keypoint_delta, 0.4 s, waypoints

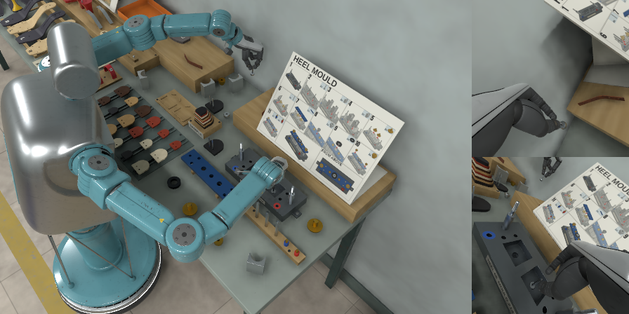R 119 1104 794, 2 100 5, 49 -5 87, 8, tips 15 30 124, 15 63 125, 6 43 74. L 56 991 1229, 3 100 1, -95 3 -30, 0, tips 15 -39 124, 16 -56 125, 6 -44 69. Base. Camera 1176, 0 78 63, 100 1 0

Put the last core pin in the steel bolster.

R500440500498501496502501504t500499500i500500500m500500500 L500500500t500496499i500503499m500500500
